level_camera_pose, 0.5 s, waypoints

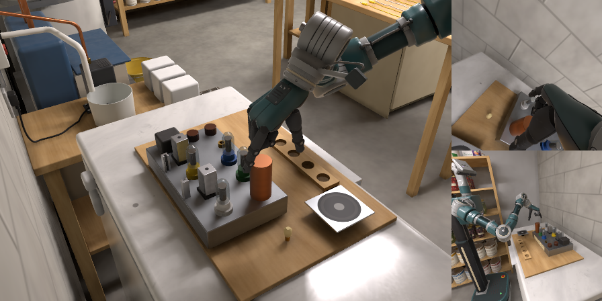R 68 468 605, -1 100 -2, -87 -2 -49, 71, tips 15 -12 123, 15 105 123, 6 43 74, -10 40 66, -22 39 59. Base. Camera 652, -3 60 80, 100 4 0
R517617401499600498413498451071t500500500i500500500m500500500r500500500l500500500 B500500500

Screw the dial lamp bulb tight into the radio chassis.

R521629395499600499413499451050t500513501i499480502
